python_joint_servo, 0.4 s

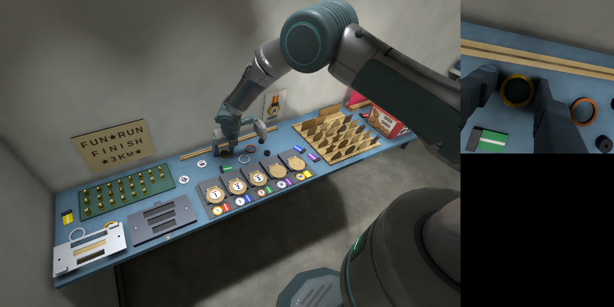R joints -2 70 78 -32 22 -126, 713 -25 15, 22 -19 -96, -39 -91 9, 53. Torso joints 211. Base. Camera 195 440 733, 51 -46 -73, -67 -74 0
arm.servo_j([-0.035, 1.228, 1.364, -0.565, 0.379, -2.203])
arm.gripper.move(0.053)
torso.move(0.211)
base.move(0.000, 0.000, 0.000)

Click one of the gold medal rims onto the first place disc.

arm.servo_j([-0.035, 1.229, 1.362, -0.567, 0.381, -2.200])
arm.gripper.move(0.038)
